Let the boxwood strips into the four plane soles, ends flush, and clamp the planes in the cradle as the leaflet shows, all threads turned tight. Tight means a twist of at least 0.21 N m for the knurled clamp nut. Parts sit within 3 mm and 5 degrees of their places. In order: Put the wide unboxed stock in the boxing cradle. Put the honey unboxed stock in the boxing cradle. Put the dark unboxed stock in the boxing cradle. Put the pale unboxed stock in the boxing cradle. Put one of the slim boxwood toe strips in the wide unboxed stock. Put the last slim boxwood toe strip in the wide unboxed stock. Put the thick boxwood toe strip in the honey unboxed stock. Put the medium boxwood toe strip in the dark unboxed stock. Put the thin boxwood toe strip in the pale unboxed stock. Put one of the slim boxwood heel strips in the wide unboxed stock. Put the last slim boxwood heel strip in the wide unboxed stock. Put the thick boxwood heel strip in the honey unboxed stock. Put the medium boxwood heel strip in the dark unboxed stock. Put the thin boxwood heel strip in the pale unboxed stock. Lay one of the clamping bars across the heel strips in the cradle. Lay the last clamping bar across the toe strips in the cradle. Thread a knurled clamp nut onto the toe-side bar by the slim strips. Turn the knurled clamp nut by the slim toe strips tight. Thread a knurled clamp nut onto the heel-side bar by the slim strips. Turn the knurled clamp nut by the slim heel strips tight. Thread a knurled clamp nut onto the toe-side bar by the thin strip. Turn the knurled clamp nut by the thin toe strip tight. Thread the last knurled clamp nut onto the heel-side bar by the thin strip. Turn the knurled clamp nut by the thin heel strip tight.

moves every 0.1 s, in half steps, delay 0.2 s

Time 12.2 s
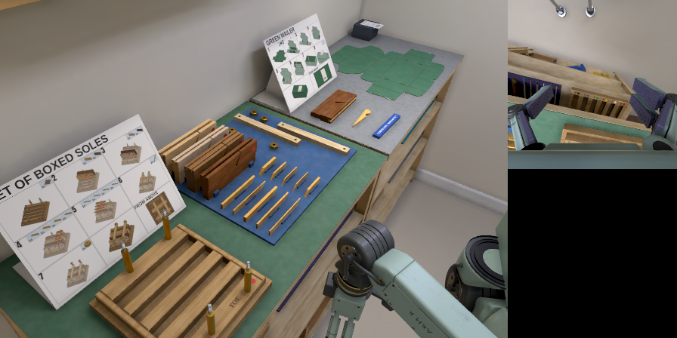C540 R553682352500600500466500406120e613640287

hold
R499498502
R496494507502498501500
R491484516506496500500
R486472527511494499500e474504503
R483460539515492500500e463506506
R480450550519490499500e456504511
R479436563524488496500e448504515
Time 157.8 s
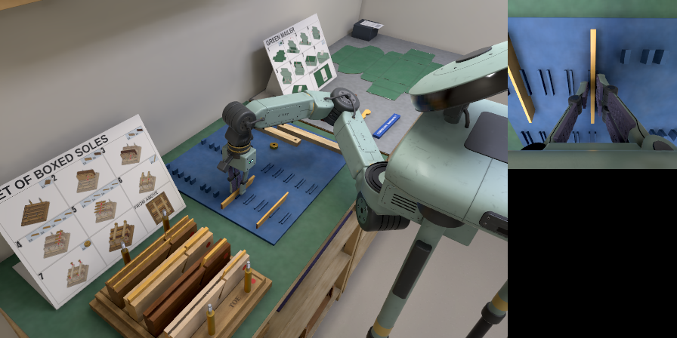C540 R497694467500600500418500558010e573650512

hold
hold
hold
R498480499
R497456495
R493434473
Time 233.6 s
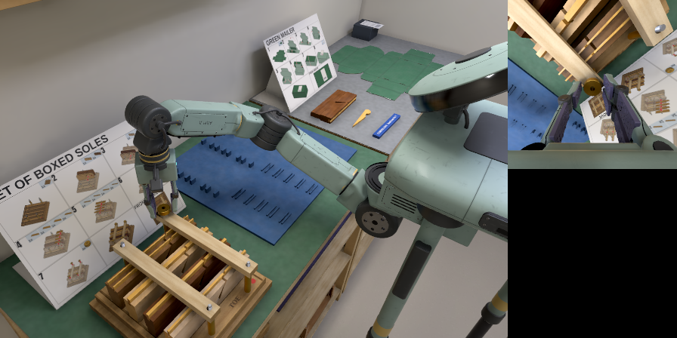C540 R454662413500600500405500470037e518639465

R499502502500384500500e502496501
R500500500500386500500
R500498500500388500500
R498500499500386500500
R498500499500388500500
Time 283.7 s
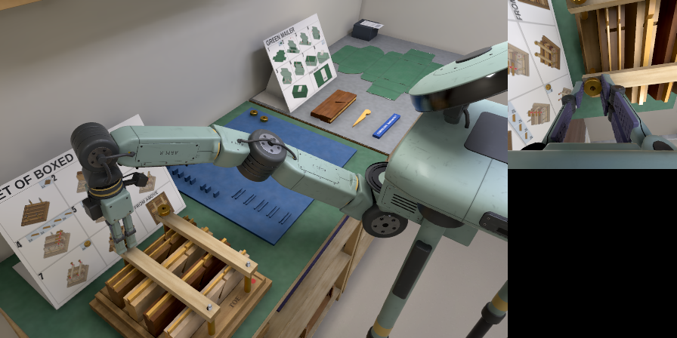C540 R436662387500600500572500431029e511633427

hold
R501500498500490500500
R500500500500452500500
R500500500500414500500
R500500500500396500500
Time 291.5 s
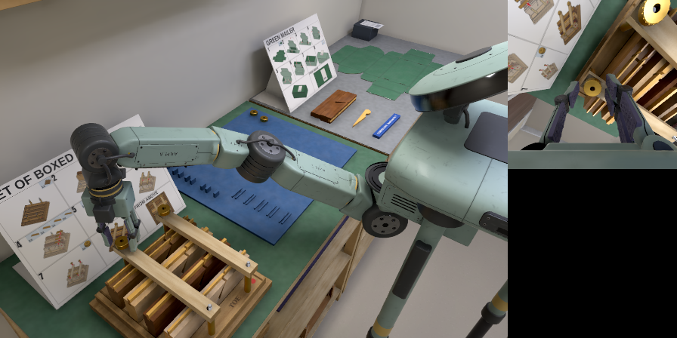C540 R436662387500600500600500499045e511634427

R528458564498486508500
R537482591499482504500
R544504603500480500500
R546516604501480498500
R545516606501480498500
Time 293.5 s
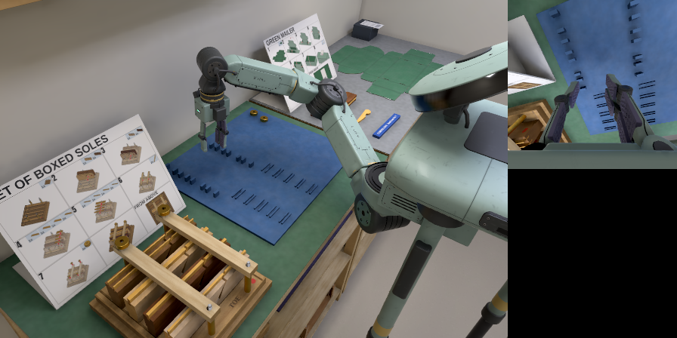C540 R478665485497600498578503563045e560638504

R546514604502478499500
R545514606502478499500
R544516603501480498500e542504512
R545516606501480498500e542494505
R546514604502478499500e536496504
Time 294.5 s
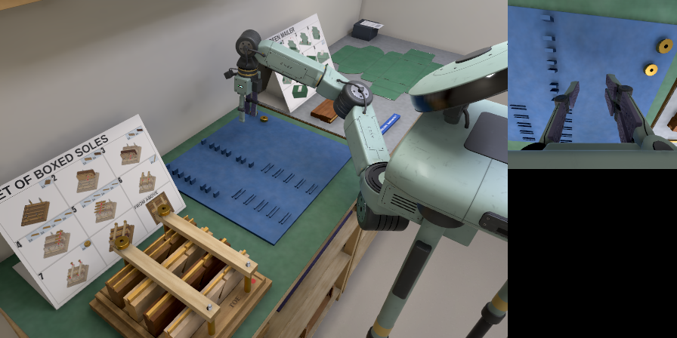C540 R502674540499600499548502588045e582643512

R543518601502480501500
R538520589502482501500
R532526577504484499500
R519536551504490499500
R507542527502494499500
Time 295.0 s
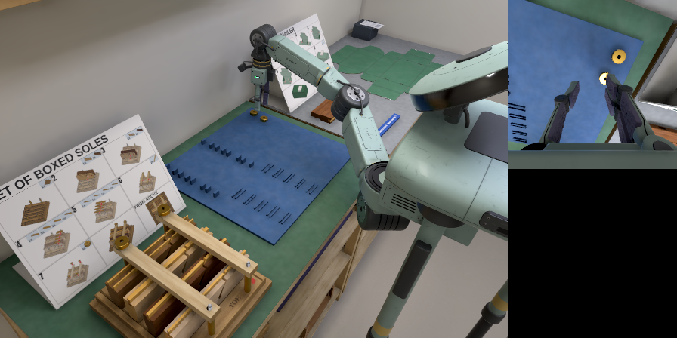C540 R514679568500600499530501595045e580647513

R502536509
R499524502502500501500
hold
R498504499
hold
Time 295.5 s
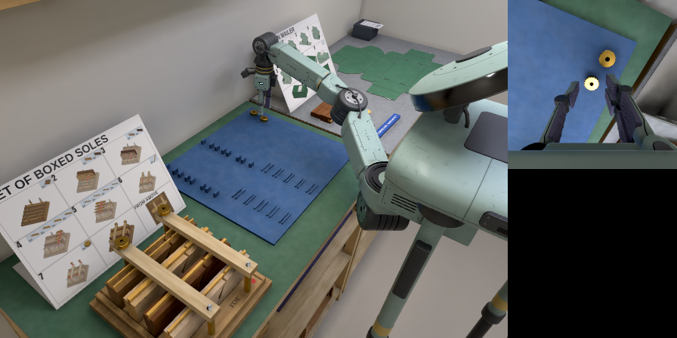C540 R516687572500600500528500596045e581650514

hold
hold
R507510498
R512520495
R511526497
R505524497
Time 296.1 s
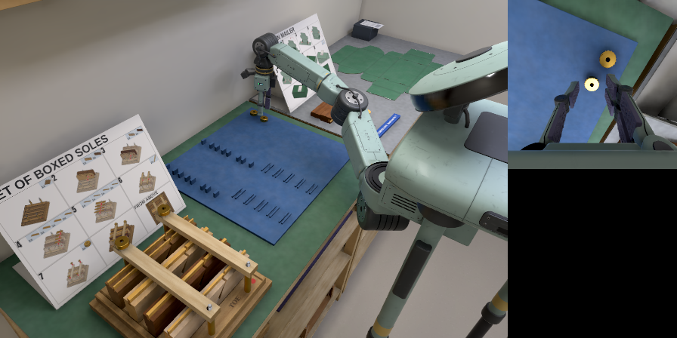C540 R516688571500600500528500596045e582651514

R503522497
R502518499
R500516500
R500512500
R500508500
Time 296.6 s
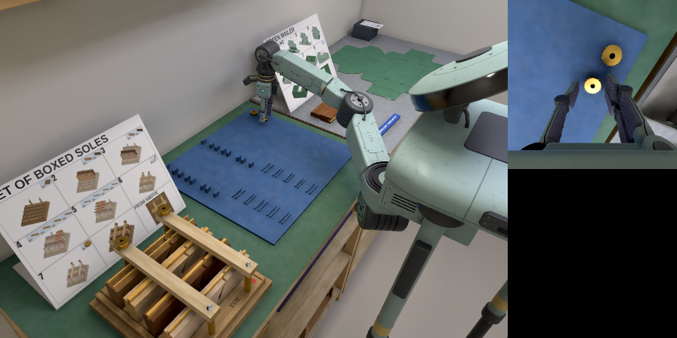C540 R518694570500600500528500596045e586654515

R500504500
hold
R500502500498500499474
hold
hold
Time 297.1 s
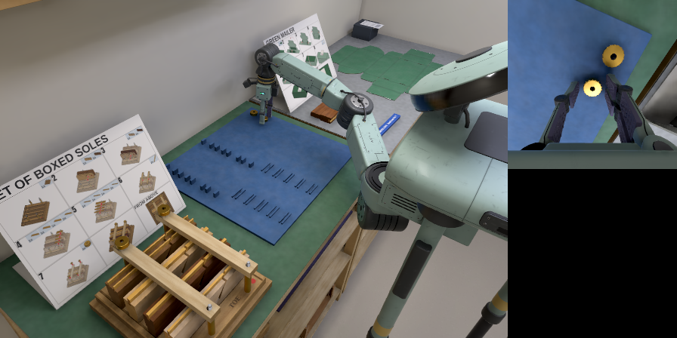C540 R517696571500600500528500596045e587655515

hold
hold
hold
hold
hold
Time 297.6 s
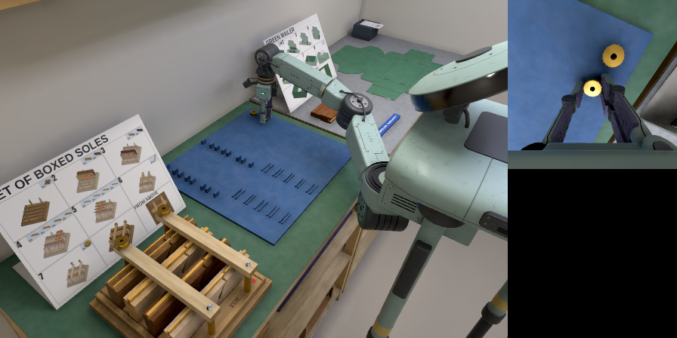C540 R518696571500600500528500596029e586655515

R499476498
R498452491500496500500
R498432464502486501500
R497432437500476500500
R495448412500468500500e542462489
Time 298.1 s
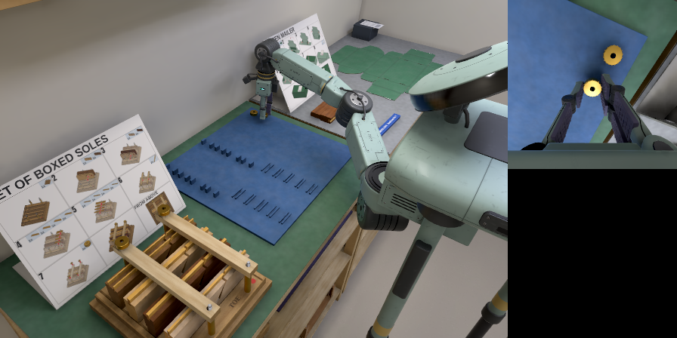C540 R517690569500600500526500597028e585653515

R497470399498464499500e546468490
R494482393498462499500
R493482390498460499500
R493484390496460499500
R494484388496460499500
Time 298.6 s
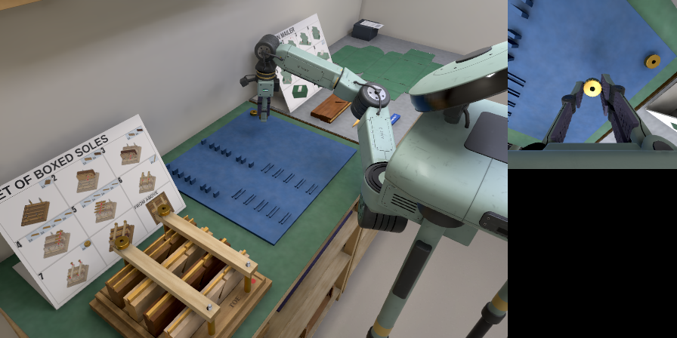C540 R516679545500600501496499600028e596645513

R495484391498460499500
R496482389498460499500
R494482388498460499500
R493484392498460499500
R493484390498458499500
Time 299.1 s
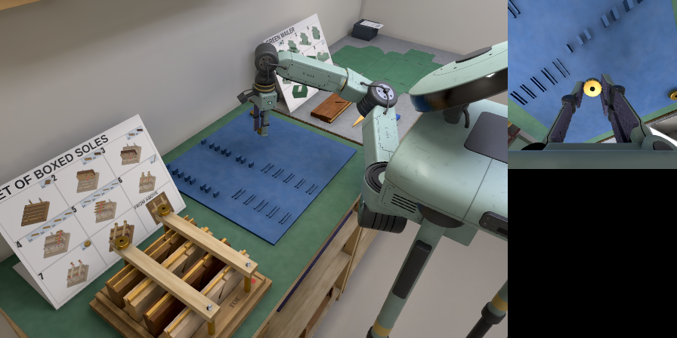C540 R514675516500600501460499592028e600642511

R494482388498460499500
R494482388498460499500
R493482392498460499500
R491482390498460499500
R492482388498460499500
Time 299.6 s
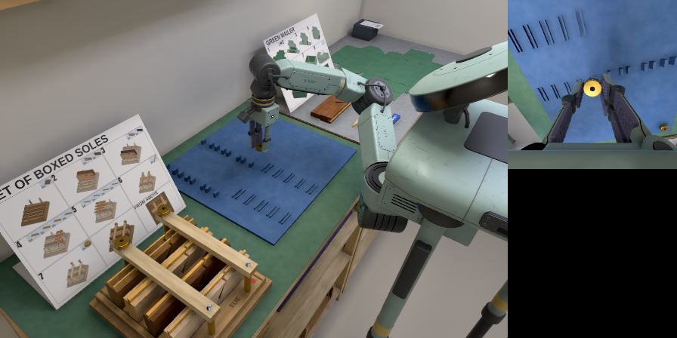C540 R512670487500600501430499571028e595640511

R493484390498460499500
R493484390498460499500
R493482392498460499500
R493482390498460499500
R493482390498460499500e418490475
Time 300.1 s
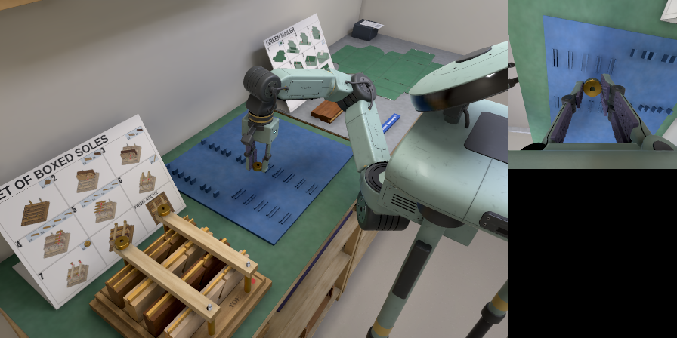C540 R510665455500600501408499538028e578634507

R493482392498462499500e413490468
R493482392498460499500
R493482392498460499500
R494482388499460502500
R493484392499462502500
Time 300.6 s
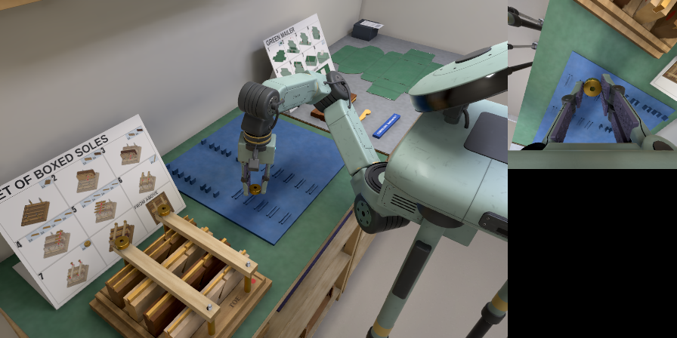C540 R509661429500600500400500506028e561630500

R493484390498460499500e415490431
R493482392498460499500e419492426
R493482390498460499500e413502418
R494482395499462502500e416510412
R494486401499464502500e430508414
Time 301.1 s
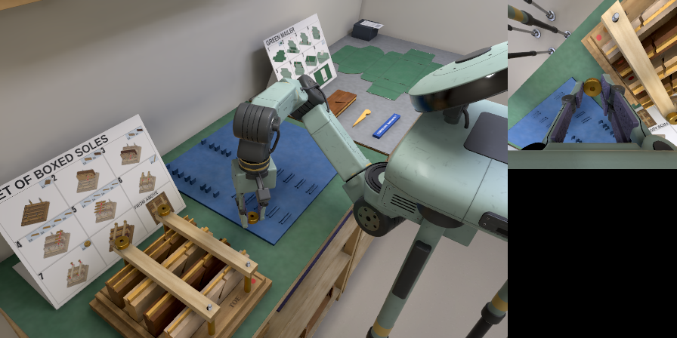C540 R507656400500600500405500470028e539625482

R493490413499468502500
R496500432498476499500
R497514458498484499500
R498520479
R500518494
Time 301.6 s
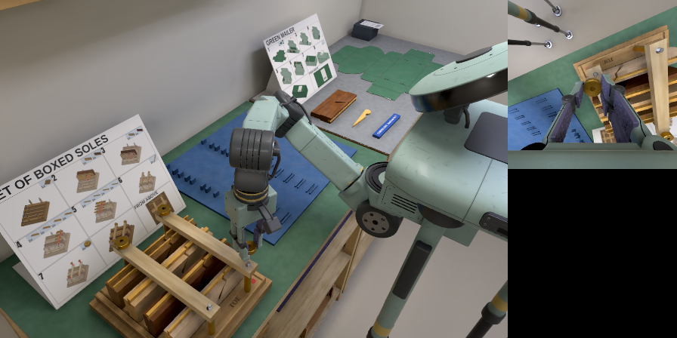C540 R506654378500600500416501445028e523626461

R500510500
hold
hold
hold
hold
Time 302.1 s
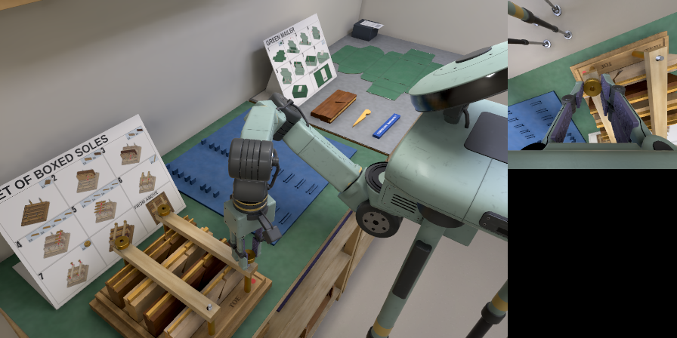C540 R505658376500600500417500443028e521627460

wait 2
R502502501
R502506501
R502510501
R500510500
R500510500
R500510500
R500510500501498502500
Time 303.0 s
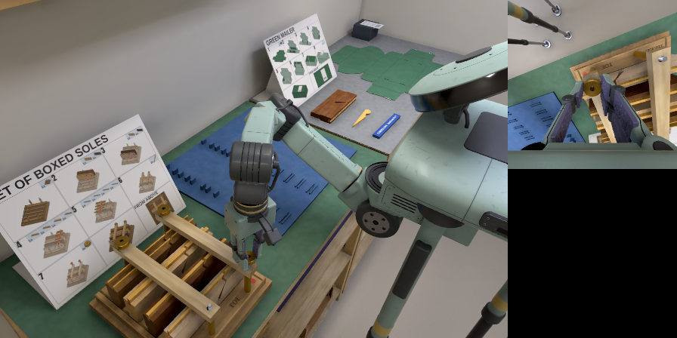C540 R506659376500600500418500443028e521628460

R500510500
R500508500500500500500
R500506500
R500500500500500500500
hold
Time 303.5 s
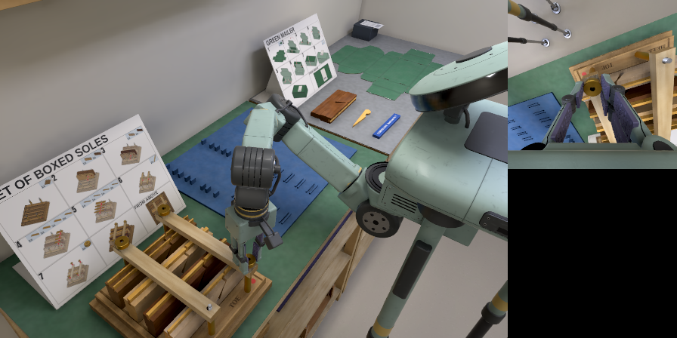C540 R506661376499600500418500443028e521629461

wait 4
R500500500500514500500
R500502500500550500500
R500502500500582500500
R500502500500596500500
R500502500500594500500
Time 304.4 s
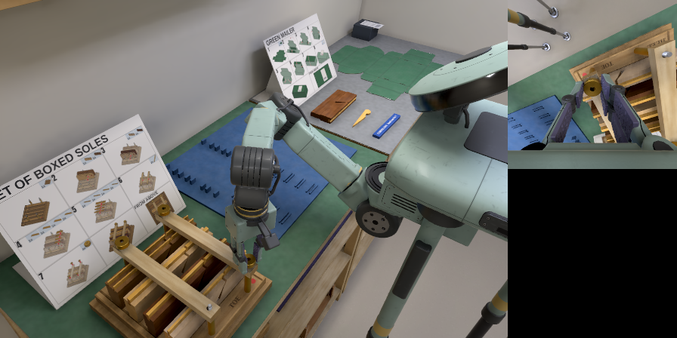C540 R506661376500600500410500456028e523626461

R500502500500594500500
R500502500500594500500
R500502500499596502500
R500502500499596502500
R500502500499596502500
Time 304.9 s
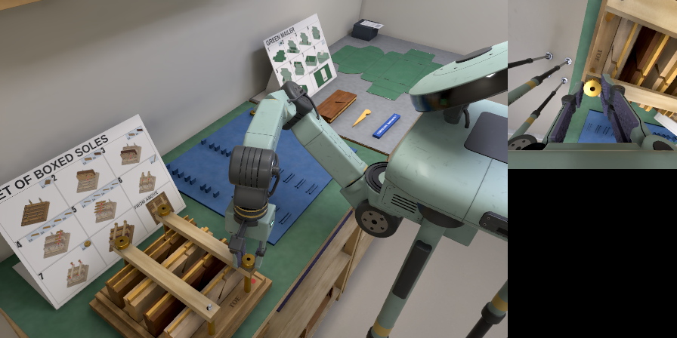C540 R506661376500600500408500540028e528620462

R500502500500596500500
R500502500500596500500
R498502499500596500500
R498502499500596500500
R498502499499596502500
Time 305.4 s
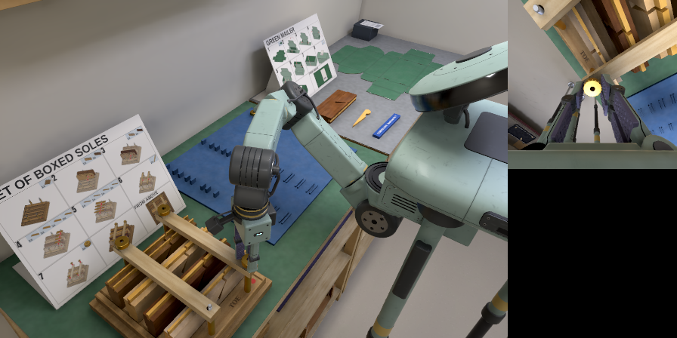C540 R506661376500600500472500596028e528620462

R498502499499594502500
R498502499500596500500
R498502499500596500500
R500502500499596502500
R499502502499594502500
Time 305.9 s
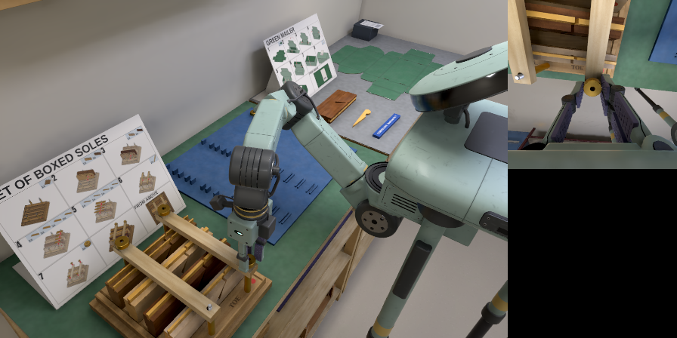C540 R506661376500600500556500583028e528620461

R499502502499594502500
R499502502500572500500
R500502500500534500500
hold
hold
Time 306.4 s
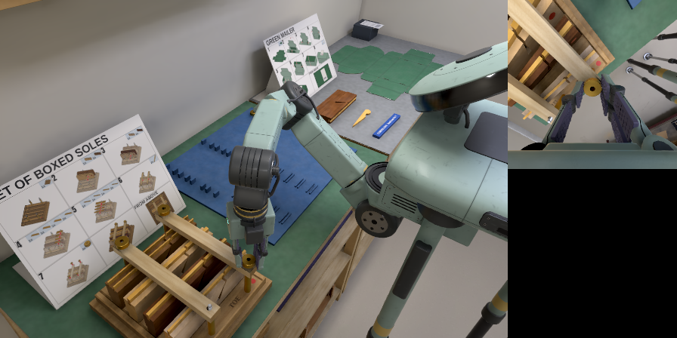C540 R506662376500600500599500517028e528620462

R500500500500500500500
hold
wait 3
R500500500500500500510
R500500500500500500508
hold
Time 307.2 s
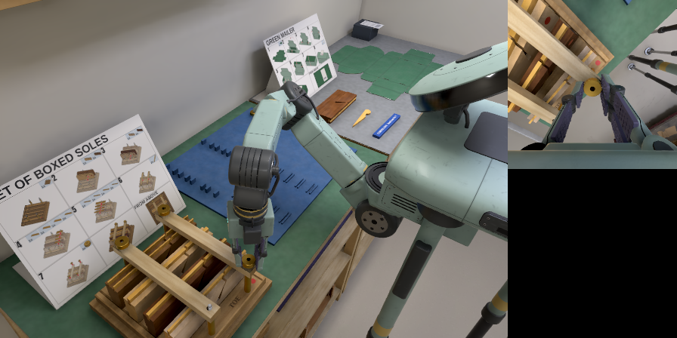C540 R506662376500600500599500512028e528620461

hold
R500500500500478500500e482522499
R500500500500434500500e450562494
R498502499500398500500
R498502499500388500500
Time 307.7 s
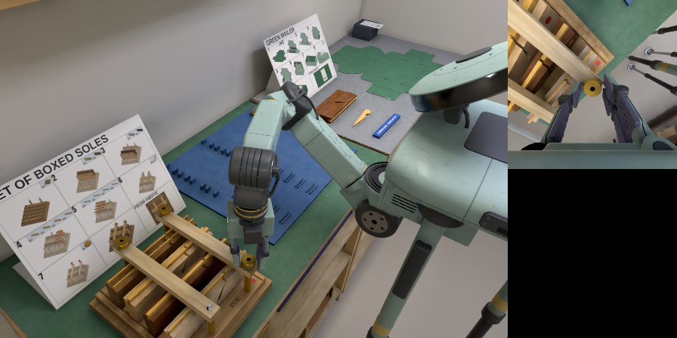C540 R506661376500600500598500518037e527621461

R502500501500386500500
R502500501502388501500e477536487
R500500500502386501500e491512493
R501500498500386500500e501498498
R500498500500386500500e500498500
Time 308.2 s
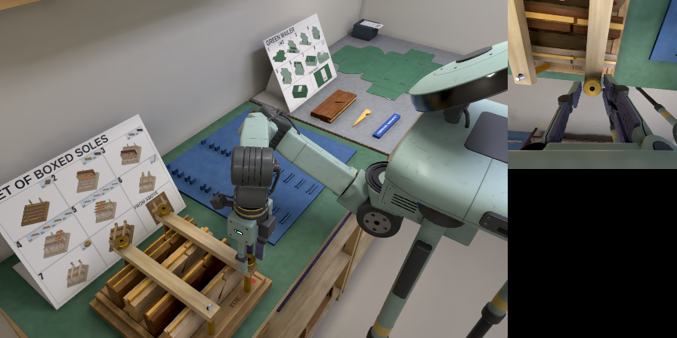C540 R506662376500600500540500592037e516636459

R500500500500386500500e500500500
R500500500500386500500e500500500
R502500501502386501500e500500500
R502498501502386501500e502496501
R500500500501388498500e500502500
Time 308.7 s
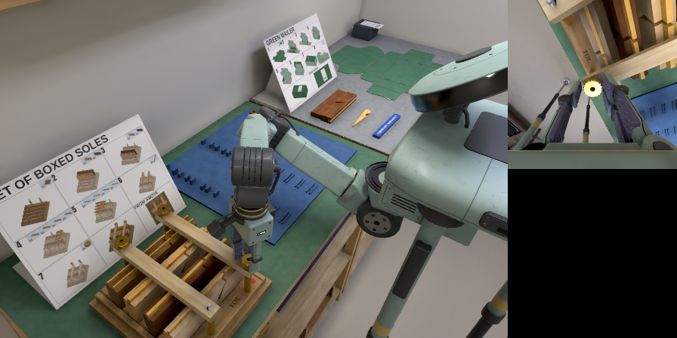C540 R506661376500600500442500581037e516636459

R499500502501386498500e498504499
R499500502500386500500e501498502
R500498500500386500500e505492504
R500500500500386500500e499502498
R500500500500388500500e498504499
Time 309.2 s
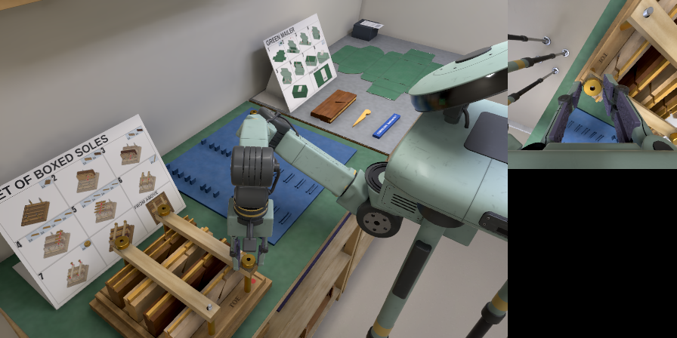C540 R506661376500600500400500491037e516636459

R500500500500388500500e502496501
R500498500502386501500e502496501
R499498502502388501500e499500498
R498500499500386500500e500500500
R498500499501386498500e500500500
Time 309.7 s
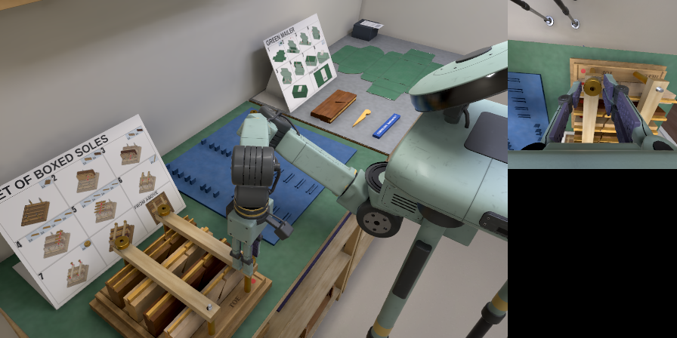C540 R506661376499600500458500409037e516636459

R500500500500386500500e499502498
R500500500500386500500e498502499
R500500500500386500500e493510496
R500498500502386501500e488518490
R500500500502408501500e495506495
